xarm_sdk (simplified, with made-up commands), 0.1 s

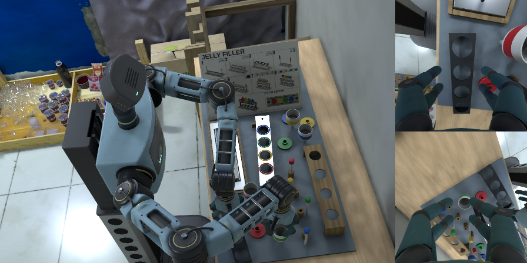R 496 -258 239, 0 0 -100, -91 42 0, 28, tips 19 -22 131, 19 22 131, -19 23 131, -19 -22 131. L 329 -121 85, 0 1 -100, 97 22 0, 70, tips 18 43 131, 19 -43 131, -19 -43 131, -19 43 131. Base. Camera 433 -915 1601, -12 61 -79, 99 1 -14
right.set_servo_cartesian([496.2, -257.6, 239.3, 179.9, 0.0, -115.0])
right.set_gripper_position(215)
right.move_thumb(18.6, -22.4, 131.4)
right.move_index(18.6, 22.1, 131.4)
right.move_middle(-18.6, 22.5, 130.9)
right.move_ring(-18.6, -22.3, 130.8)
left.set_servo_cartesian([328.6, -121.1, 84.8, -179.9, -0.4, 102.9])
left.set_gripper_position(531)
left.move_thumb(18.3, 43.2, 131.1)
left.move_index(18.6, -42.8, 131.1)
left.move_middle(-18.6, -42.7, 131.1)
left.move_ring(-18.6, 42.9, 130.8)
base.move(0.0, 0.0, 0.0)

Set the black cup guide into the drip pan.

right.set_servo_cartesian([496.1, -257.6, 239.3, 179.9, 0.1, -115.0])
right.set_gripper_position(216)
right.move_index(18.6, 22.0, 131.4)
right.move_middle(-18.6, 22.4, 130.9)
right.move_ring(-18.6, -21.8, 130.9)
left.set_servo_cartesian([329.8, -121.1, 81.5, -180.0, -0.2, 102.9])
left.set_gripper_position(534)
left.move_thumb(18.3, 43.4, 131.1)
left.move_index(18.6, -43.1, 131.1)
left.move_middle(-18.6, -42.7, 131.0)
left.move_ring(-18.6, 43.2, 130.8)
